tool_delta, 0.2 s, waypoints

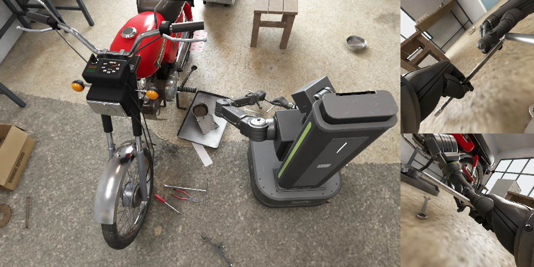R 400 1510 1027, -59 74 32, -49 -64 59, 0, tips 56 80 66, 19 40 55, 4 42 53, -10 37 45, -24 38 43. L 336 1513 1072, 22 96 19, -65 29 -70, 0, tips 8 -45 99, 16 -35 101, 5 -38 57, -8 -34 51, -17 -34 47. Base. Camera 1551, -7 88 47, 100 7 0

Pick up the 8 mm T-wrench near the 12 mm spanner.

R502505493499501500501t499500502i500500496m500501497r500502497l500500500 L501497489501498501500t512469473i508532470m500500499r500500499l500500498 B500500500
